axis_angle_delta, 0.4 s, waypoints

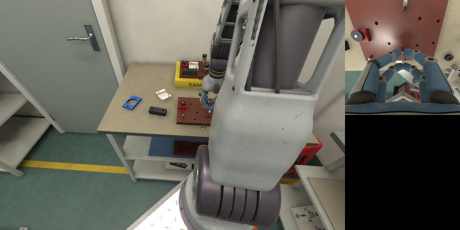R 553 -278 96, 1 -1 -100, -68 -74 0, 3, tips 18 -9 146, 18 10 146, -18 6 146, -18 -6 146. Base. Camera 287 141 543, 53 -42 -74, -63 -78 0

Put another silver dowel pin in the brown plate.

position: 0.7 6.3 -2.6; rotation: 0.67 -0.11 -0.73 0.4; gripper: 0.0; thumb: 0.0 0.6 -0.2; index: 0.0 -1.0 -0.4; middle: 0.0 -0.8 -0.4; ring: 0.0 0.8 -0.4
base: 0.0 0.0 0.0
